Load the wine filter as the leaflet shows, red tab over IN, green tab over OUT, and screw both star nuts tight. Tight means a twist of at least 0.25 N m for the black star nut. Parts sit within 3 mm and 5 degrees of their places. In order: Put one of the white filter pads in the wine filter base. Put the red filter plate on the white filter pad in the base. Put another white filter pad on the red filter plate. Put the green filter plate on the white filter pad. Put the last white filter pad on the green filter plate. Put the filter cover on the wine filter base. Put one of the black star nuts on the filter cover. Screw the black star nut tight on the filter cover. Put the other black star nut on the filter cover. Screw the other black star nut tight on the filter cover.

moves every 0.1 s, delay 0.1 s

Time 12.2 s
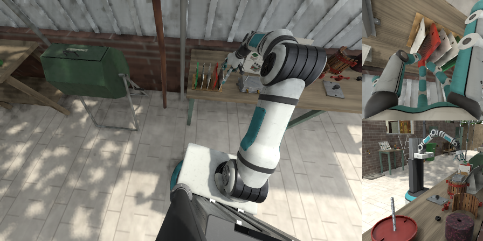C564 R582648424488595530419473552021t500481647i611464631m511514646r489515646l389464631e569550312

R502499518502485489500
R501499518502485489500t500500499
R502501518502485490500i500500499l500500499
R502505517502485490500
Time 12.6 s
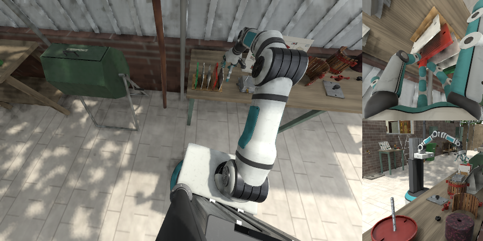C564 R583649433497595530406487531022t500481647i613463629m511515646r489515646l387463629e568556317

R502510512502486490500
R500515506501489492500
R500514502501493495500i500500501l500500501
R501507500
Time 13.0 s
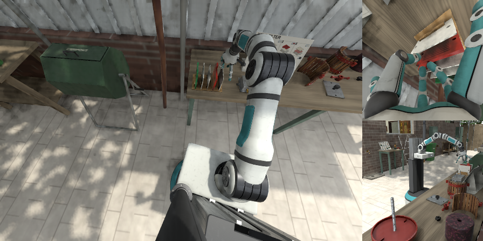C564 R583655438503595532401499512022t500481646i613463629m511515646r489515646l387463629e566563322

R501500499501499499500i500500501l500500501
hold
hold
Ri501500499l499500499
R501499498
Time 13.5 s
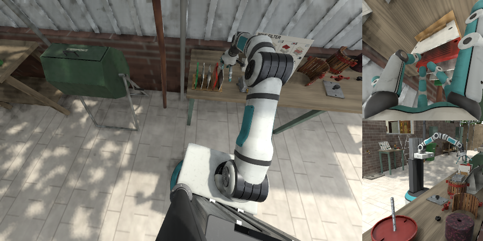C564 R583655438504595532401500511022t500481646i612464630m511515646r489515646l388464630e566563322

R501498497
hold
Ri502499498l498499498
hold
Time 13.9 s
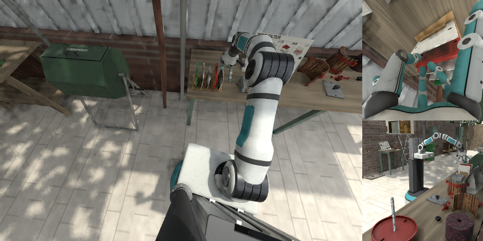C564 R583655437504595532401500511022t500481646i611464631m511515646r489515646l389464631e566562321

R501499499
R501500499i501500499
R501509499
R501518500
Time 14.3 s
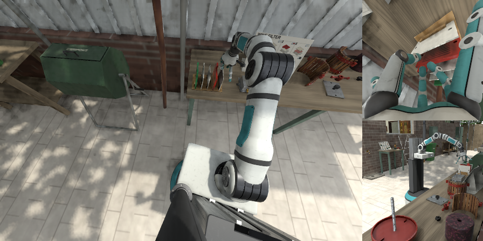C564 R583655438504595532401500511022t500481646i613463629m511515646r489515646l387463629e566562322

R501525500
R501526499t500501500m499499500r501499500
R501522498t500504500m497496500r503496500
R501517499
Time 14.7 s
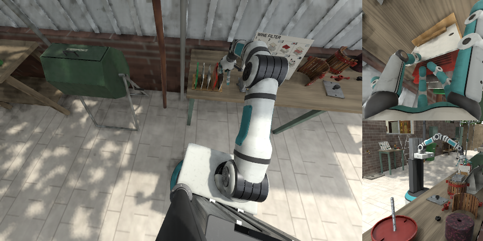C564 R584666438504595532401500511021t500481646i611464631m511515647r489515647l387463629e567566324

R500509499500500500500t500504500m497496500r503496500
Rt500504500m497496500r503496500
Rt500504500m497496500r503496500
Rt500504500m497496500r503496500
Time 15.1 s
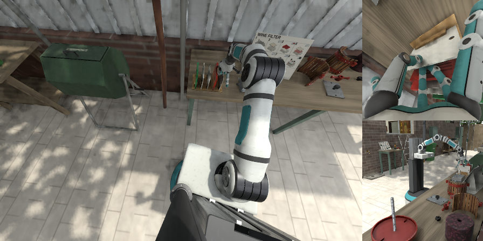C564 R583670438504595532401500511010t500487646i611464631m508510647r492510647l387463629e567569325

Rt500504500m496495499r504495499
R501499499t500504500m495494501r505494501
Rt500500499
Rt500512492i500499500m491490491r509490491l502501502
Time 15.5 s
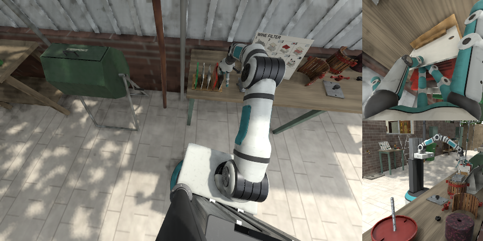C564 R584670438504595532401500511004t500490647i611464631m507507650r493507650l387463629e567569325

R501497499t500524482i497501502m485481480r515481480l505502504
R501487499t500532473i494502505m481476471r519476471l507502506
R501475499t500529475i494502505m481477474r519477474l506502505
R502462498502500499500t500529477i494502505m481475475r519475475l506502505
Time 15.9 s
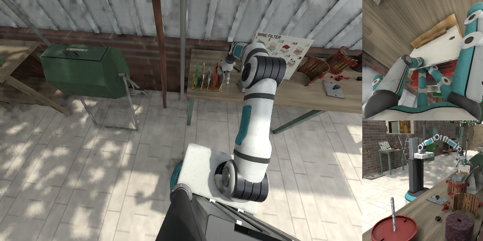C564 R584667438504595532401500511000t500492644i607465634m505506647r495506647l392465633e567568325

R504454497503498497500t500528478i494502505l506502505
R510461495506495493500i494502504l506502504
R516475493508492490500i494502504l506502504
R520484493508490488500i497501502l505502503
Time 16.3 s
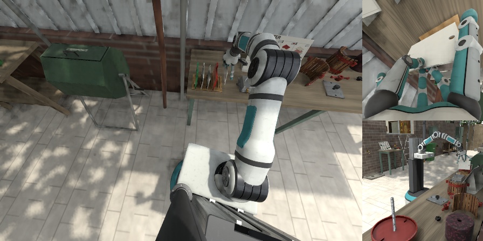C564 R587651437509592539400507506000t500494644i600467640m505507647r495507647l399467639e566559319

R520485493508489487500i496501503l506502504
R520486492508489487500
R520486492508489487500i498501501l505501503
R520487492508490487500i502499498m481474474r519474474l502501501
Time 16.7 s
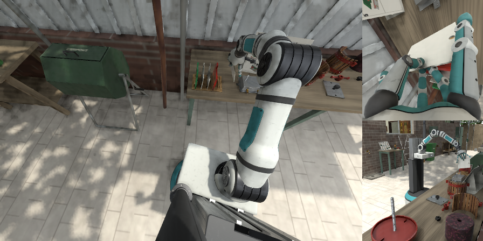C564 R595645435518584551404525492000t500494644i597468642m505507647r495507647l405469643e567550312

R520487493508490487500
R521488492508489487500
R521489492508488487500l501500500
R522491492507488488500
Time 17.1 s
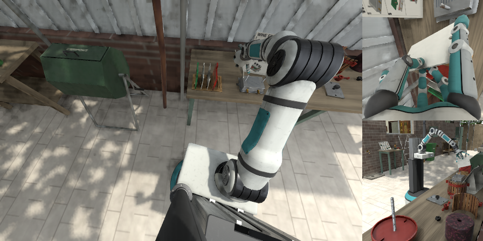C564 R604640432524573564413545481000t500494644i594469644m505507647r495507647l407470644e568545306

R522493492507489488500l502500501
R524494492507489488500l503501501
R523496492507488487500
R525499492507488487500
